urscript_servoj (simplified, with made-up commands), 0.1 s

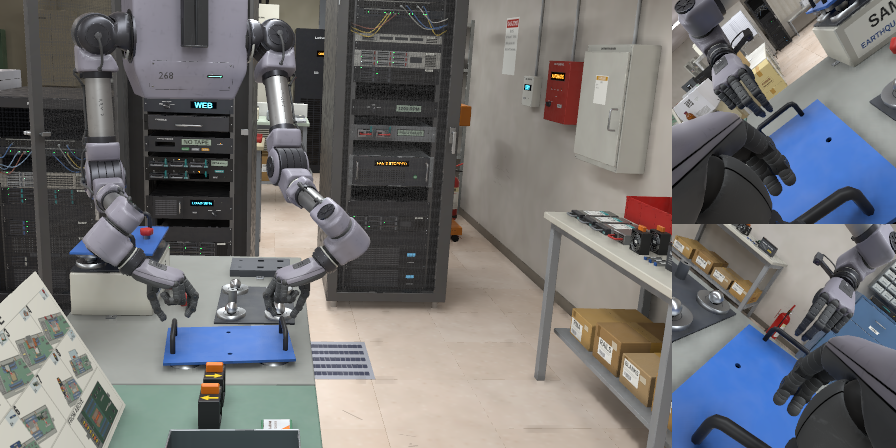R joints -2 -1 92 46 -79 -80, 389 -115 92, 5 20 -98, 25 95 20, 39, tips 15 19 124, 23 74 125, 5 74 125, -11 40 66, -27 38 59. L joints 23 -2 59 45 -95 -105, 451 117 92, -5 -19 -98, 26 95 -20, 31, tips 15 -24 124, 22 -70 125, 5 -70 125, -11 -40 66, -27 -37 60. Torso joints 739. Base. Camera 1909 -444 668, -88 41 -23, 41 91 4
right: servoj([-0.0360, -0.0253, 1.6130, 0.8056, -1.3814, -1.3898])
right: rq_move(150)
right: set_thumb([0.015, 0.019, 0.124])
right: set_index([0.023, 0.074, 0.125])
right: set_middle([0.005, 0.074, 0.125])
right: set_ring([-0.011, 0.040, 0.066])
right: set_little([-0.027, 0.038, 0.059])
left: servoj([0.4076, -0.0313, 1.0333, 0.7888, -1.6627, -1.8361])
left: rq_move(174)
left: set_thumb([0.015, -0.024, 0.124])
left: set_index([0.022, -0.070, 0.125])
left: set_middle([0.005, -0.070, 0.125])
left: set_ring([-0.011, -0.040, 0.066])
left: set_little([-0.027, -0.037, 0.060])
set_torso([0.739])
set_base([0.000, 0.000, 0.0000])

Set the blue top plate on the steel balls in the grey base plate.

right: servoj([-0.0335, -0.0236, 1.5996, 0.8088, -1.3737, -1.3978])
right: rq_move(156)
right: set_thumb([0.015, 0.021, 0.124])
right: set_index([0.023, 0.072, 0.125])
right: set_middle([0.005, 0.072, 0.125])
left: servoj([0.4156, -0.0321, 1.0092, 0.7875, -1.6509, -1.8473])
left: rq_move(179)
left: set_thumb([0.015, -0.026, 0.124])
left: set_index([0.022, -0.069, 0.125])
left: set_ring([-0.011, -0.040, 0.067])
set_base([0.000, 0.000, -0.0002])
